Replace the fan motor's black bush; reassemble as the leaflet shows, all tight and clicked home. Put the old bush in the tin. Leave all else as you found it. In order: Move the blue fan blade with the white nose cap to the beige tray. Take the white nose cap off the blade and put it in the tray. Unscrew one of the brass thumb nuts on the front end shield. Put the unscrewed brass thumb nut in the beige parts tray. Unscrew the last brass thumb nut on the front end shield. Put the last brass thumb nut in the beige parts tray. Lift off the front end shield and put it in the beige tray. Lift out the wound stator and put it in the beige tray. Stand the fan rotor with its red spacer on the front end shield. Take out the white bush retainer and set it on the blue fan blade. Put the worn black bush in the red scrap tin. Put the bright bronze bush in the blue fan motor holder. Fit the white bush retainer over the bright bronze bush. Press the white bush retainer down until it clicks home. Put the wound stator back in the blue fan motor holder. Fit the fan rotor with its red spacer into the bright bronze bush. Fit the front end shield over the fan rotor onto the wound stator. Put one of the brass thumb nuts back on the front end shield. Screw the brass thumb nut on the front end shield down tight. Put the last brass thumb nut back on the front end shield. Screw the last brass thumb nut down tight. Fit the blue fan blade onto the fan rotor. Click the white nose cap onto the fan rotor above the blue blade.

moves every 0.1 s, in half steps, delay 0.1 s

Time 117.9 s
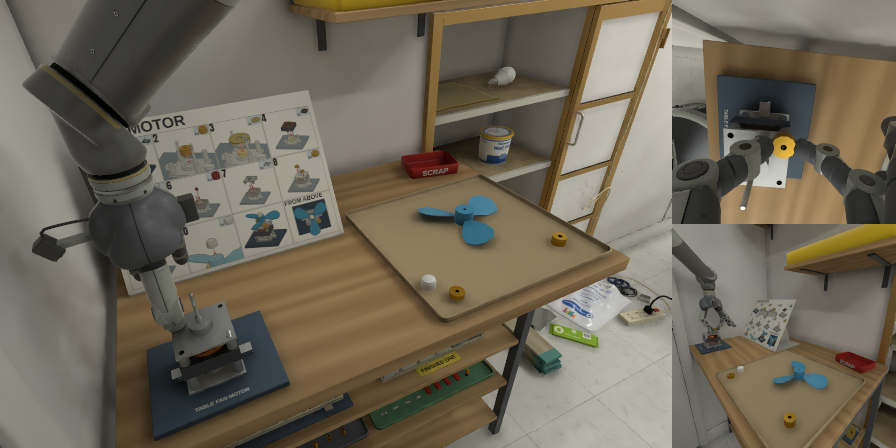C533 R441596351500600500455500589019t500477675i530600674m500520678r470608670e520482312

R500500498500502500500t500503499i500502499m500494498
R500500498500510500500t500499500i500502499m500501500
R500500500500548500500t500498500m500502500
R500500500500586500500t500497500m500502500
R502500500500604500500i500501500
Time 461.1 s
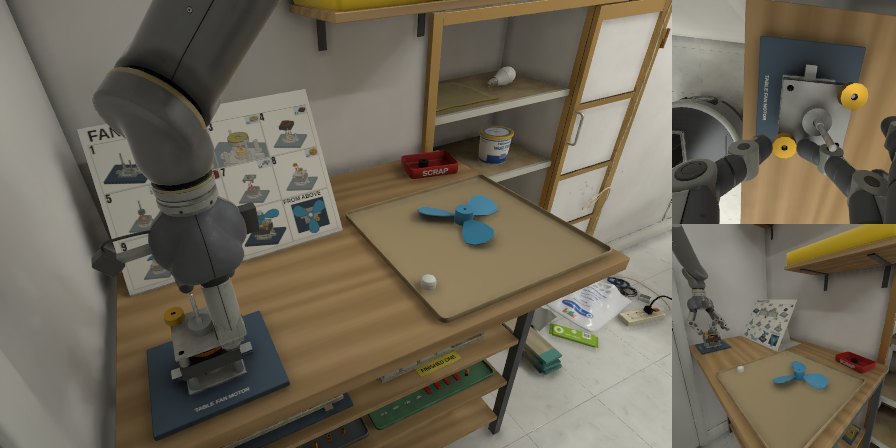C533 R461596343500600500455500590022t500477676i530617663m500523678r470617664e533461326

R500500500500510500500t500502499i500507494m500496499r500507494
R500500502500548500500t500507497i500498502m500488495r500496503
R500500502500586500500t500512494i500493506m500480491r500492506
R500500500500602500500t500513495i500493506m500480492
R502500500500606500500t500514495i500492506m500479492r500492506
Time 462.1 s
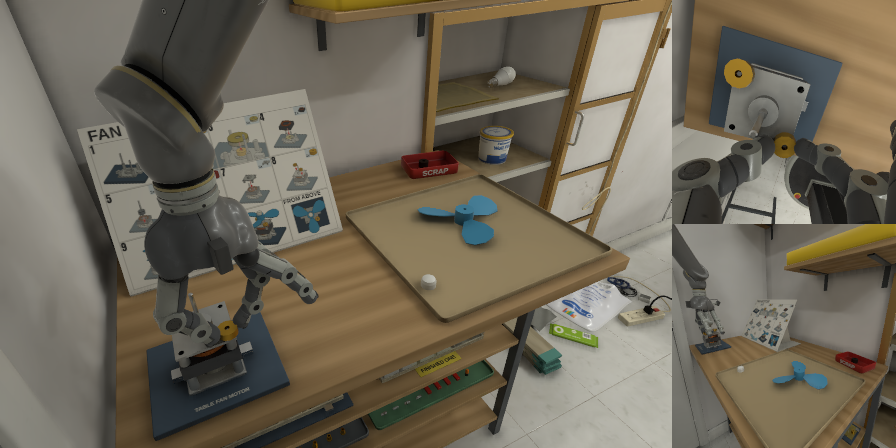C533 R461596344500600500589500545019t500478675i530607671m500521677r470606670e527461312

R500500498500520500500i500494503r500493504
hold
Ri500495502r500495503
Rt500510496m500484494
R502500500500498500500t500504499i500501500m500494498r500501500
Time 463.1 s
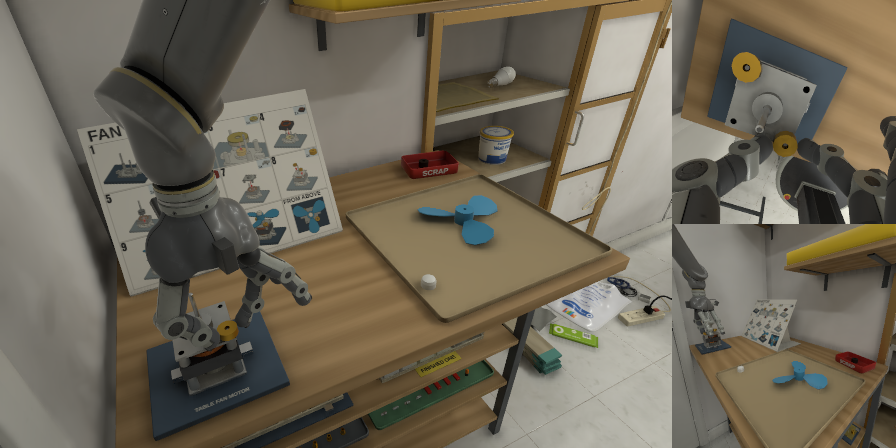C533 R461596343500600500567500575025t500476676i530603673m500524678r470601673e528461315

R500500500500394500500t500498500i500506496r500507497
R502500500500394500500i500513491r500512493e516504541
R502498502500394500500i500514490r500513492
R500498502500402500500r500511493
R500500500500440500500i500508494r500509494
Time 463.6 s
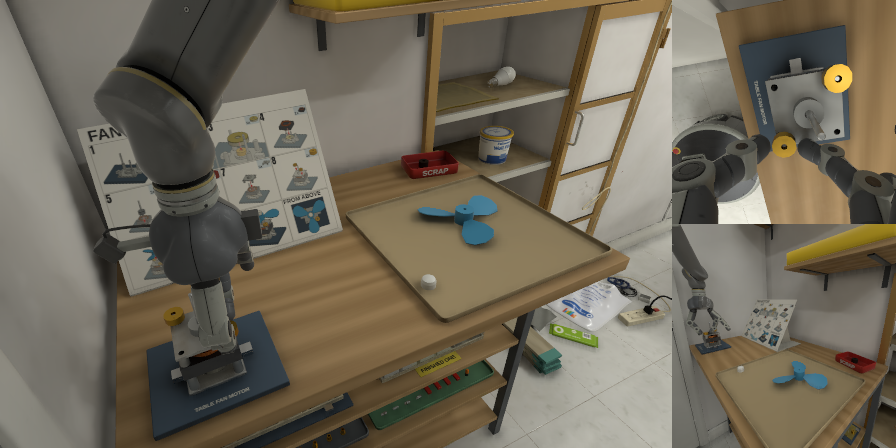C533 R461596344500600500462500593028t500474676i530616664m500525678r470614665e533461326

Ri500507495r500508494
R500500498498498500500i500506495r500506495
Ri500504497r500505496
R502500500500502500500i500502498
Rt500499500
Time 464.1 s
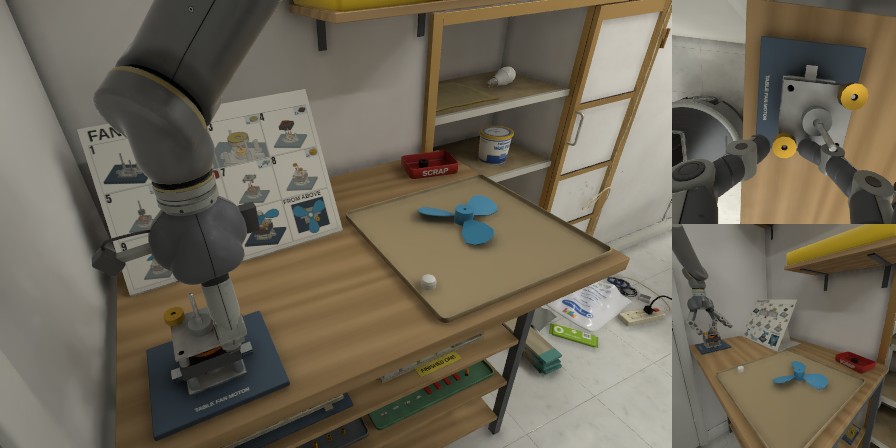C533 R461596343500600500454500589028t500473676i530625657m500524678r470624657e533462327

hold
Rt500504500m500497500
R500500502500502500500t500505500i500503497m500496500r500500499
R502500502500504500500
R502500500500504500500t500504500m500496500
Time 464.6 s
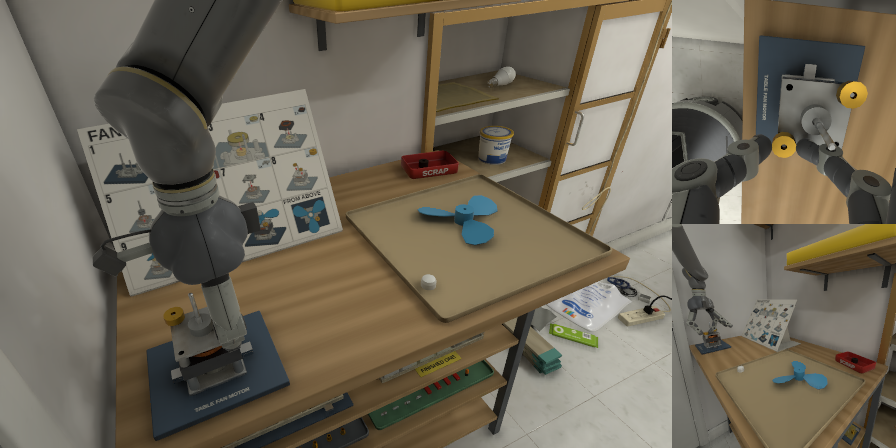C533 R461596344500600500456500590023t500476676i530621661m500522678r470622660e533462327

R502500500500510500500t500503499m500496499
R500500500500548500500t500508497i500501499m500488496r500501499
R500500500500586500500t500513495i500497503m500480492r500498502
R500500500500602500500t500513495i500493505m500479492r500494504
R500500500500606500500t500514495i500492506m500479492r500493505
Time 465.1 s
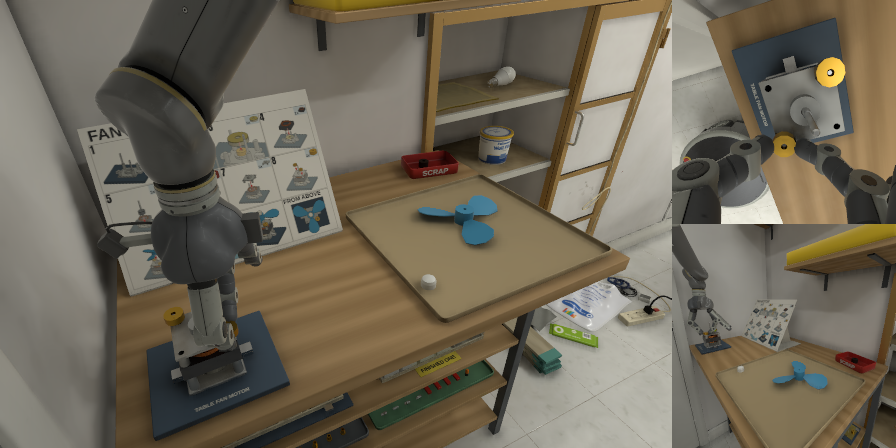C533 R461596343500600500511500599019t500478675i530617664m500521677r470616664e531461322

R500500502500606500500i500492505r500493505
R500500502500606500500i500492505r500492505
R500500500502604500500i500492505r500492505e487500468
R500500500502598498500i500492505
R500500502500560500500i500492505r500493504
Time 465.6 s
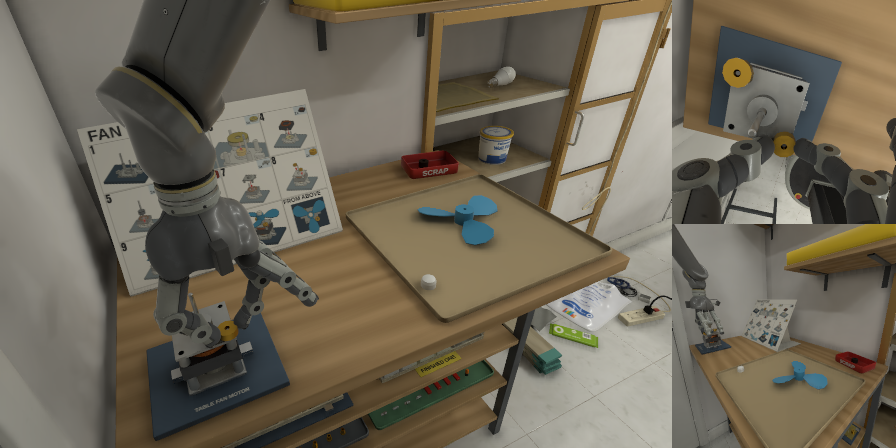C533 R461596343500600500590500544019t500478675i530605671m500520677r470605671e527461313

R502500502500518500500
hold
Rr500497501
Rt500510496m500484494
Rt500503499m500494498r500501500
R502500502500490500500t500499500i500501500m500501500r500502499
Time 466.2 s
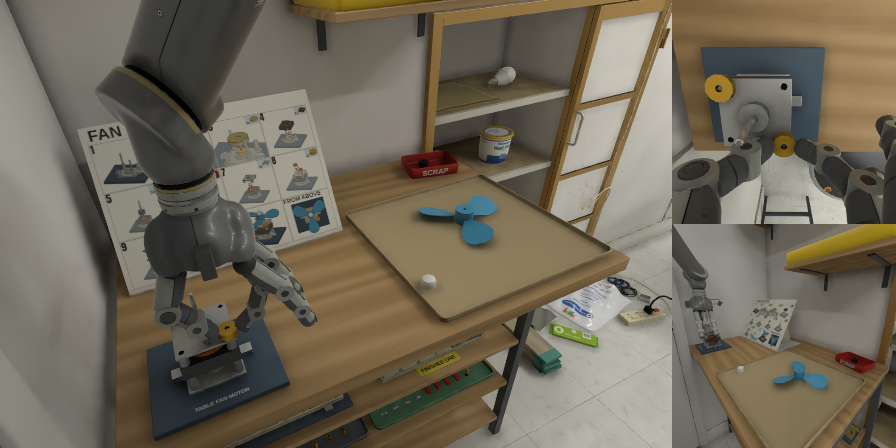C533 R461596343500600500593500537020t500477675i530599675m500520678r470599674e527461312

R500500500500452500500t500498500m500502500
R500500500500414500500t500498500m500503500
R502500500500398500500i500499500
R502498500500394500500
R500498500500394500500
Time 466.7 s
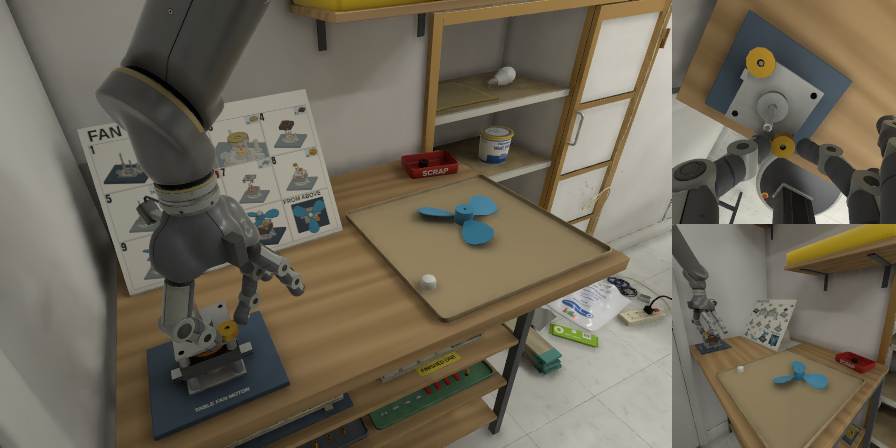C533 R461596344500600500542500591026t500474676i530599675m500524678r470601674e530461319

R500500500500394500500t500500499
R500500500500394500500
R500500500498402500500
R500500500498440500500
R500500500500480500500t500499500i500511493r500511494
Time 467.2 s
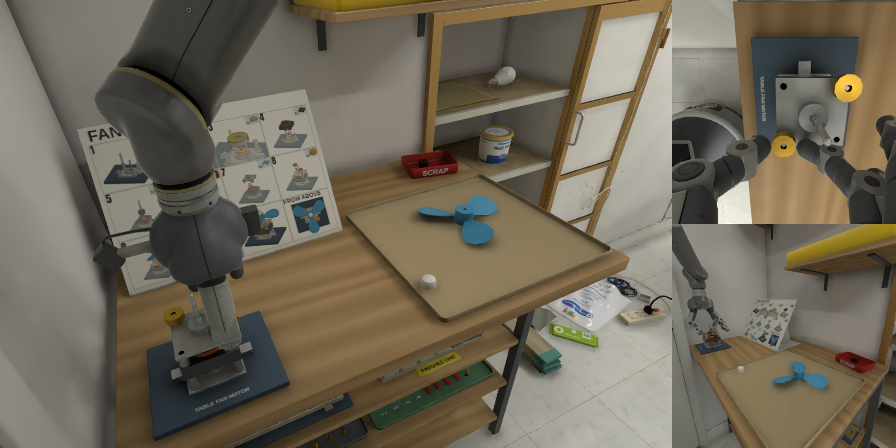C533 R461596344500600500457500590026t500474675i530600675m500524678r470601674e533462327

Rt500499501i500515491m500501500r500515491
Ri500515490r500514491
Rt500502501i500517487m500497501r500516488
Rt500504500m500496500
R500500498t500505500
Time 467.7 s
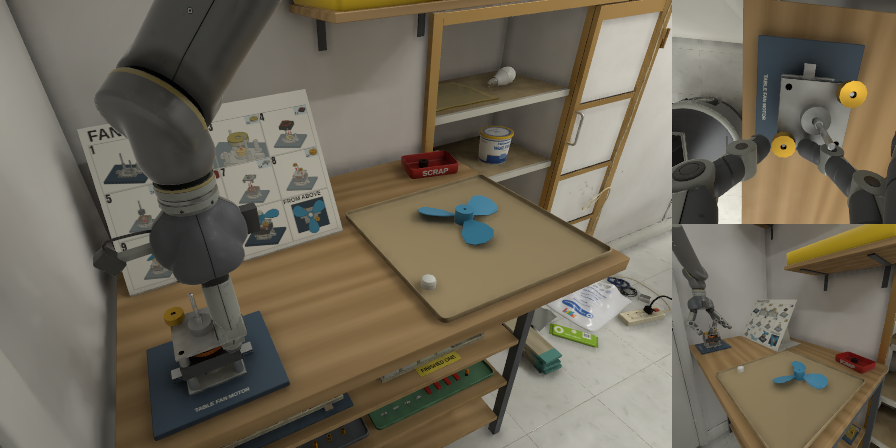C533 R461596344500600500456500590024t500475676i530619662m500522678r470621660e533462326

Rt500502499
R498498500500508500500t500506498i500502498m500490497r500498502
R498498500500546500500t500510496i500497503m500482493r500493506
R500500500500586500500t500514495i500493506m500478491e493498481
R500500498500604500500t500513495i500491507r500492506
